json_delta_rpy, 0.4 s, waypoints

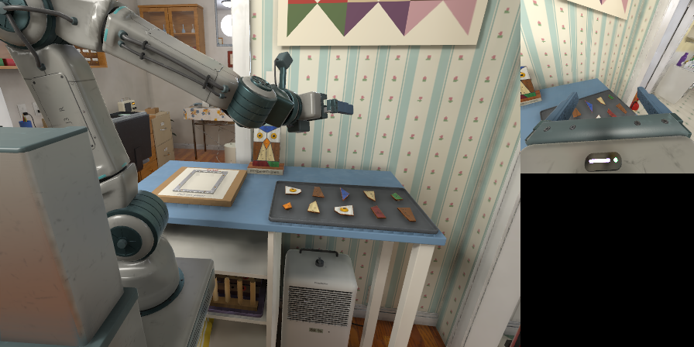R 238 -388 319, 72 -67 -19, -62 -74 26, 110. Base. Camera -405 -286 421, 93 6 -36, 7 -100 0

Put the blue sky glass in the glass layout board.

{"arm": {"position": {"x": 66.9, "y": -103.9, "z": -72.8}, "rotation": {"roll": -0.6, "pitch": 19.8, "yaw": -4.5}}}
